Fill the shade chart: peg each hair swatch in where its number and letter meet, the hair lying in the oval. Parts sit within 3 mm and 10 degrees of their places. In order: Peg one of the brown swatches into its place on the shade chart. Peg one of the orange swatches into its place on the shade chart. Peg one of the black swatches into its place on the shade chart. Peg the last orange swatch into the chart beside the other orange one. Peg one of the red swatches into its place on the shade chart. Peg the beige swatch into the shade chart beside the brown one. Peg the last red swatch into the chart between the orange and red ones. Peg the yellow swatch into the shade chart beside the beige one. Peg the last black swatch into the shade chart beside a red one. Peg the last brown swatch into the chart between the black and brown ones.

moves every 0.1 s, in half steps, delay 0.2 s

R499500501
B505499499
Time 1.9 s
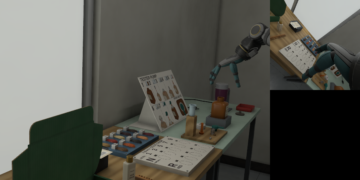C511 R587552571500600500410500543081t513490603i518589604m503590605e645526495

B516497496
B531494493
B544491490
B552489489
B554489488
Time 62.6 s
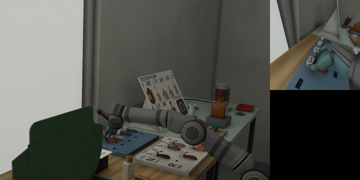C511 R475626619452583527548500588018t513518604i513559605m506536562e559594551

Rt500504500i500494500
Rt500502499i500497499
Rt500506499i501494498m500500499
R501498501t500511498i501490497m500500497
R501486501t501511497i502490497
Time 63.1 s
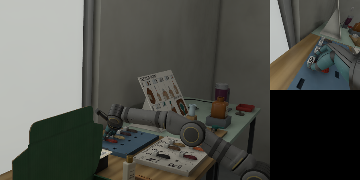C511 R475627619451583527548500588014t513520605i513555606m506536562e559596551

R503472500t501512497i502489497m500500497
R511454497m500500497
R524442493
R551448487m500500497
R575466480
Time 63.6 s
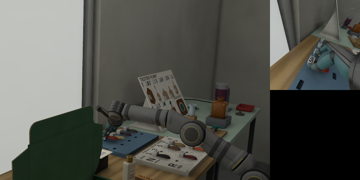C511 R476622619451583527548500588012t513521604i513555605m506536558e559596551

R601482472
R621492467m500500498
R631500463
R637502460
R638502462m500501498
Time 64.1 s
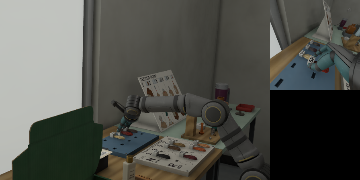C511 R494616614451582528548499588012t513521604i513555605m506537555e575575545

R638502462
R637502463
R635502462
R634502463
R634502463
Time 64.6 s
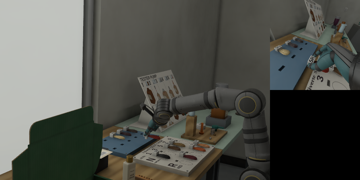C511 R523616605450582528548500588013t513521604i513555605m506537553e599561531

R634502463e598510414
R632502465
R617512468
R594526474
R564534483
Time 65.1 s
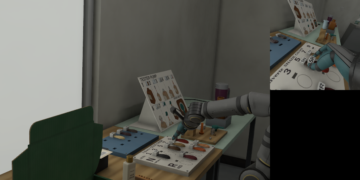C511 R552616597450582528548500588013t513521604i513555605m506538553e621561514

R534534492
R514526497
R503516500
hold
hold
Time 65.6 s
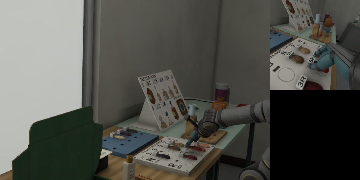C511 R562622594451583527548500588013t513521604i513555605m506538553e630565505

hold
hold
hold
hold
R497500503
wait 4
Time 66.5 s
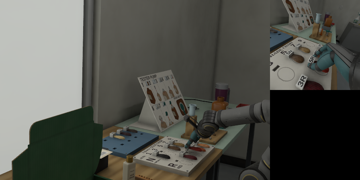C511 R562622594451583527548500588013t513521604i513555605m506538553e629565505

R499502501
R500504503
R501508501t502512498i501489497
R501510501
R500512500
R499512501
R499512501
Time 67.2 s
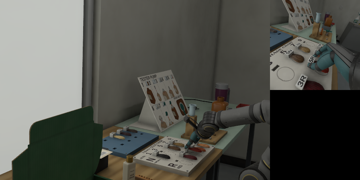C511 R562623594451583527548500588012t514521605i513555605m506538553e629565505

R499512501
R499512501
R499512501
R499510501
hold
